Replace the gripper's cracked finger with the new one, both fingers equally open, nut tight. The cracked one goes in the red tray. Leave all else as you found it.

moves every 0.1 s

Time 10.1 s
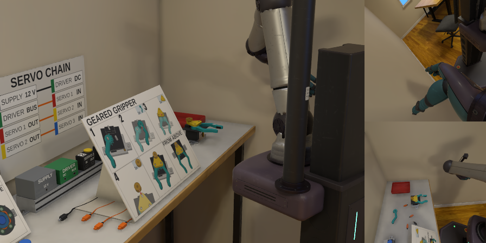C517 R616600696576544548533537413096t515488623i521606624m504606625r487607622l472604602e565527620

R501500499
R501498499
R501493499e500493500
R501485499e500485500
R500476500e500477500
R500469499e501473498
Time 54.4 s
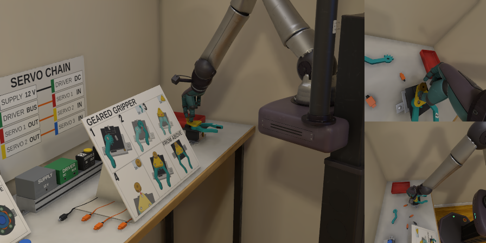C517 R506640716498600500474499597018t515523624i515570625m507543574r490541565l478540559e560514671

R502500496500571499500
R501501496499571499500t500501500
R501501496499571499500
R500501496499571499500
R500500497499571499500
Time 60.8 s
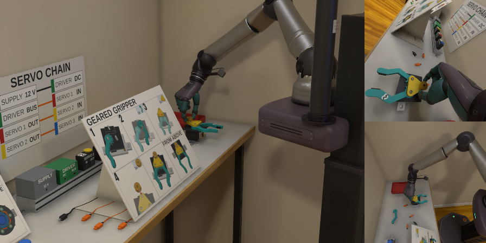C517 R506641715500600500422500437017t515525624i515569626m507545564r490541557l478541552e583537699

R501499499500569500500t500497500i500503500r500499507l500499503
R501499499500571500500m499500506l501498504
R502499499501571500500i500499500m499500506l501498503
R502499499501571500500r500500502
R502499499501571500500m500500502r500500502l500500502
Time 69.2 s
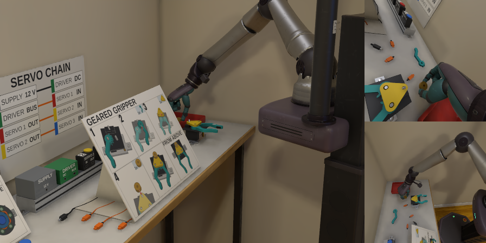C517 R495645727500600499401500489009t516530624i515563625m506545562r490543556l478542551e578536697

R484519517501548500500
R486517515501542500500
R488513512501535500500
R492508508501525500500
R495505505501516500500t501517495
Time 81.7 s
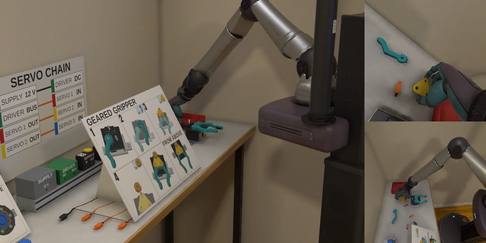C517 R488655733500600499410501544035t515513624i516581626m506545563r490542556l478542551e562537691

R502470500t500495500i500505500m500499505r500500503l501498502
R505461497500501500500t500497500m500498507r500499504l501498503
R511457493500503500500i500501500m500498507r500498507l501498506
R522460486500507500500m500500506l500499505
R534467479500512500500m500500504r500499505
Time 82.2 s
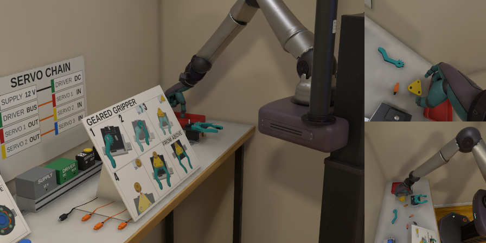C517 R492640731500600499412500548040t515509624i515585626m506543572r490540563l479539557e564525685

R547479472500516500500m500500503r500500502l500500502
R554488467500519500500r500500502l500500502
R555496467500519500500
R548498471500517500500
R536500478500512500500
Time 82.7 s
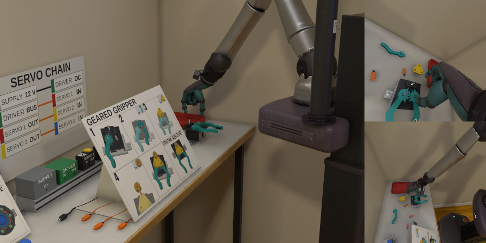C517 R512636719499600500426500567040t515509624i515585626m506543574r490540566l478539559e575512678

R523499486500508499500
R513500492
hold
hold
hold
hold
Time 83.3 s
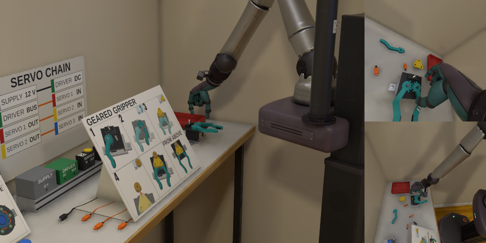C517 R516637716500600500430501571040t515509624i515585626m506543574r490540566l478539560e577509676

hold
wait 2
R501500500t500511500i500489500
R501501500
R501503500t500511500i500490500
R500504499t500502499i500497499
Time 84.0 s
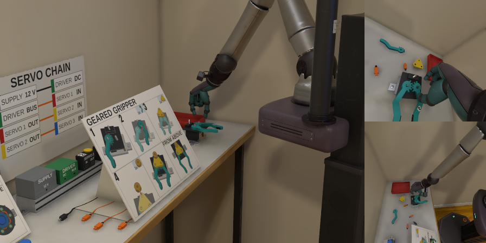C517 R516637716500600500430501571023t515520625i515573626m506543574r490540566l478539560e577510676

R500506499500501501500t500506499i500492499m500500498r500500498l501500498e503507508
R500506499t500499500i500498500m500500501r500500501l501500500e503507509
R501508499t500503500i500495500m500501500r500500499l500500499e503508510
R501509499t500500501i500502500m500500502r500500501l500500501e501508509
R501510500e500510510
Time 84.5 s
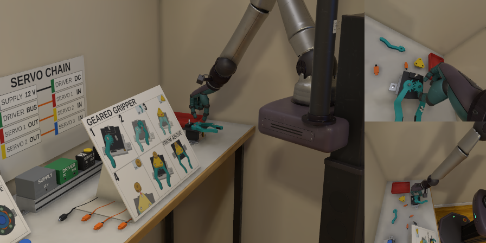C517 R516640716500600500430500572019t515522624i515570625m507543574r490540566l479539559e578512679

R500511500e500510510
R500511500e500510510
R500511499e500510510
R501510500e500509509
R501508499e500508508
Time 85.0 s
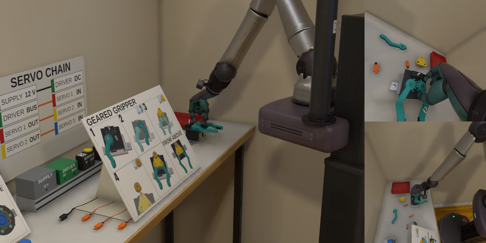C517 R516645716500600499430500572020t515522625i515571625m507543575r490540566l479539559e578516683

R501506500e500506506
R501504500e500504504
R501502499e500503502
Re500502501
Rt500500499
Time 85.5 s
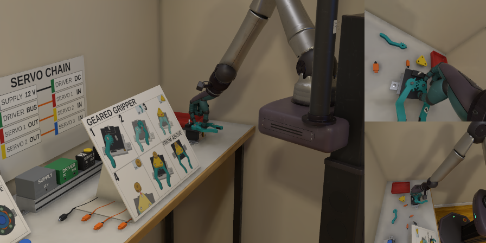C517 R516646716500600500430500572020t515522625i515571625m507543575r490540566l479539559e578517684

hold
R501501499
hold
Rt500504500i500497500
hold
Ri500497500
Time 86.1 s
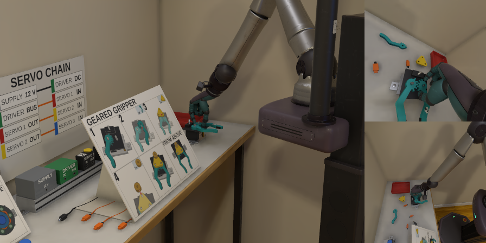C517 R515646716499600500430500572017t515524624i515570625m507543575r490540566l479539559e578518684

Rt500503500i500496500
Rt500500501
Rt500498500i500496500
Ri500496500
Rt500501500i499500500
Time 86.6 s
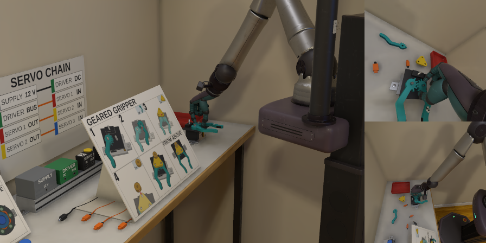C517 R515646717499600500430500572016t515524624i515567625m507543575r490540566l479539559e578518684

Rt500508499i500495499m500500499r500500499l500500499
Rt501513497i502490497m500500497r500500497l500500497
Rt501515496i502486496l501500497
Rm500500497r500500497
Rm500500497r500500497l501501498
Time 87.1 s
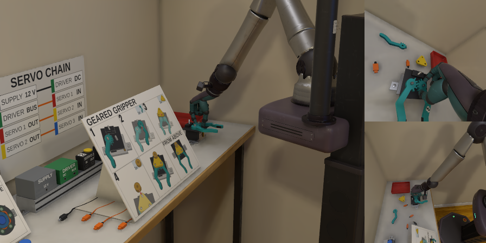C517 R515646716499600500430500572012t515528624i515566625m507543571r490540563l479539556e578518685

R501500499t501513497m500500497l500500498
R501499499m500500497r500500497l500500498
R501497499m500500497r500500497l500500498
R501494499
R501491499m500500497r500501498l500501498
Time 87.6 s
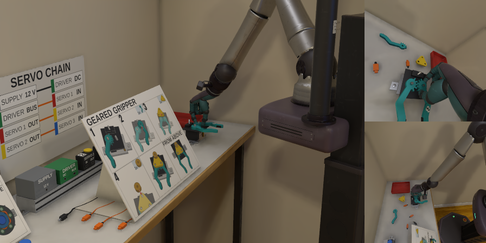C517 R516645716500600500430500572012t515528624i515566625m507543567r490540559l479540553e578517684

R501489499
R501487499
R501484500m500501498r499501499l500501499
R500482500
R498482505500501500500t501508498i502491498r500501499l500501499
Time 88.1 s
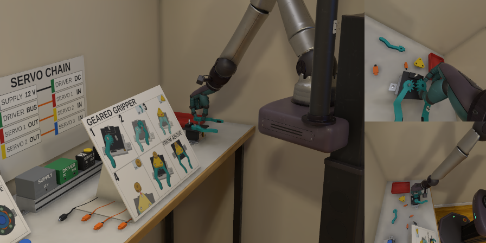C517 R516640716500600500430500572012t515528624i515566625m507544563r490541557l478541551e578513680

R495485511500502500500t500505499i501495499m500501499r500501499
R491490523501505499500m500500501r500501500
R485497535500507499500l500500501
R480503547500509500500t501506499r500500501
R476507556500510500500i501494499
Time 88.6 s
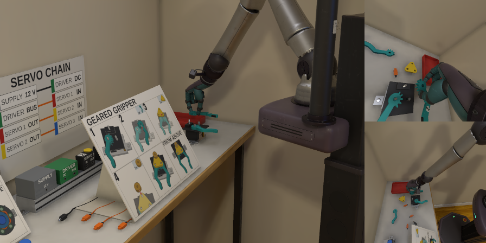C517 R510638728500600499436501577013t515527624i515566625m507544564r490542557l478542552e568512675

R474509561501510500500
R473509563501511500500t501508498i501492498
R472509563501511500500t501510498i501491498m500501499r500501499l501500499
R472508563501511500500t501511497i501490497e438558490
R474508557501510500500t501512497i501488497e448560494
